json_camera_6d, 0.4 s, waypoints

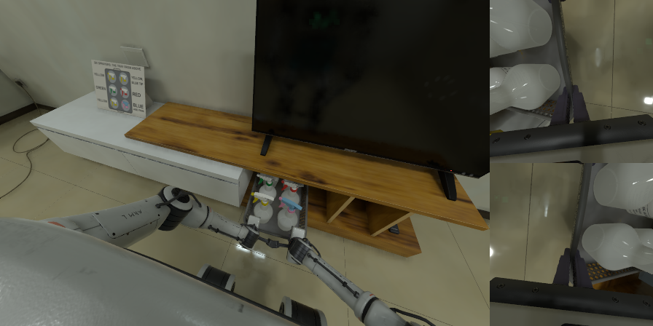R 221 363 785, 13 27 95, 24 -94 23, 7. L 49 327 819, 14 27 95, -24 94 -23, 7. Base. Camera 981, 0 -67 -74
{"right": {"position": [0.221, 0.363, 0.785], "rotation": [-0.961, -0.201, 0.192, 0.243, -0.942, 0.233], "gripper": 0.007}, "left": {"position": [0.049, 0.327, 0.819], "rotation": [0.961, 0.195, -0.197, -0.238, 0.944, -0.227], "gripper": 0.007}, "base": [0.000, 0.000, 0.000]}

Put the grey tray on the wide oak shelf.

{"right": {"position": [0.221, 0.363, 0.784], "rotation": [-0.960, -0.199, 0.195, 0.241, -0.945, 0.223], "gripper": 0.000}, "left": {"position": [0.050, 0.325, 0.819], "rotation": [0.961, 0.194, -0.198, -0.233, 0.953, -0.196], "gripper": 0.000}, "base": [0.102, 0.000, 0.000]}
